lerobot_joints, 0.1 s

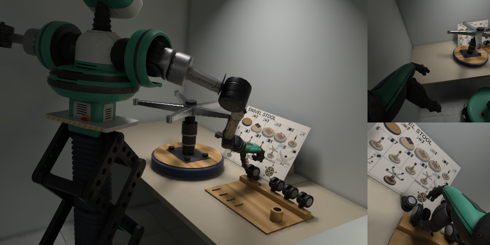R joints 52 66 -95 87 -14 -48 124, 503 -458 102, 32 -18 -93, 80 -47 37, 64, tips 15 7 124, 24 86 125, 6 86 125, -10 40 66, -21 39 60. L joints 68 101 -76 81 143 -68 -42, 372 521 375, -15 -46 -88, -95 30 1, 93, tips 15 7 124, 24 -101 125, 6 -101 125, -10 -40 66, -21 -39 59. Torso joints 282. Base. Camera -1068 -913 761, 85 44 -29, 47 -88 5
{"right_j1.pos": 52.1, "right_j2.pos": 66.3, "right_j3.pos": -95.4, "right_j4.pos": 87.3, "right_j5.pos": -14.0, "right_j6.pos": -47.7, "right_j7.pos": 124.3, "right_grip.pos": 67, "right_thumb_x.pos": 15.2, "right_thumb_y.pos": 7.0, "right_thumb_z.pos": 124.2, "right_index_x.pos": 24.0, "right_index_y.pos": 86.5, "right_index_z.pos": 125.4, "right_middle_x.pos": 6.1, "right_middle_y.pos": 86.0, "right_middle_z.pos": 125.5, "right_ring_x.pos": -10.1, "right_ring_y.pos": 40.0, "right_ring_z.pos": 65.7, "right_little_x.pos": -21.3, "right_little_y.pos": 38.6, "right_little_z.pos": 59.5, "left_j1.pos": 67.7, "left_j2.pos": 101.0, "left_j3.pos": -75.7, "left_j4.pos": 80.6, "left_j5.pos": 143.1, "left_j6.pos": -68.3, "left_j7.pos": -41.8, "left_grip.pos": 97, "left_thumb_x.pos": 15.0, "left_thumb_y.pos": 7.2, "left_thumb_z.pos": 124.2, "left_index_x.pos": 23.6, "left_index_y.pos": -100.7, "left_index_z.pos": 125.4, "left_middle_x.pos": 6.4, "left_middle_y.pos": -101.0, "left_middle_z.pos": 125.5, "left_ring_x.pos": -9.7, "left_ring_y.pos": -40.4, "left_ring_z.pos": 65.7, "left_little_x.pos": -21.5, "left_little_y.pos": -38.9, "left_little_z.pos": 59.4, "t1.pos": 281.8, "forward.pos": 0.0, "left.pos": 0.0, "turn_left.pos": 0.0}

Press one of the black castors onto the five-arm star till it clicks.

{"right_j1.pos": 52.1, "right_j2.pos": 66.3, "right_j3.pos": -95.4, "right_j4.pos": 87.3, "right_j5.pos": -14.0, "right_j6.pos": -47.8, "right_j7.pos": 124.2, "right_grip.pos": 67, "right_thumb_x.pos": 15.2, "right_thumb_y.pos": 7.1, "right_thumb_z.pos": 124.2, "right_index_x.pos": 23.9, "right_index_y.pos": 86.6, "right_index_z.pos": 125.4, "right_middle_x.pos": 6.1, "right_middle_y.pos": 85.9, "right_middle_z.pos": 125.4, "right_ring_x.pos": -10.1, "right_ring_y.pos": 40.0, "right_ring_z.pos": 65.8, "right_little_x.pos": -21.0, "right_little_y.pos": 38.6, "right_little_z.pos": 59.6, "left_j1.pos": 67.7, "left_j2.pos": 101.0, "left_j3.pos": -75.7, "left_j4.pos": 80.6, "left_j5.pos": 143.1, "left_j6.pos": -68.3, "left_j7.pos": -41.8, "left_grip.pos": 97, "left_thumb_x.pos": 15.2, "left_thumb_y.pos": 7.6, "left_thumb_z.pos": 124.5, "left_index_x.pos": 23.6, "left_index_y.pos": -100.9, "left_index_z.pos": 124.8, "left_middle_x.pos": 6.7, "left_middle_y.pos": -101.7, "left_middle_z.pos": 124.9, "left_ring_x.pos": -9.7, "left_ring_y.pos": -40.4, "left_ring_z.pos": 65.3, "left_little_x.pos": -21.3, "left_little_y.pos": -38.9, "left_little_z.pos": 59.4, "t1.pos": 281.9, "forward.pos": 0.1, "left.pos": 0.1, "turn_left.pos": 0.0}
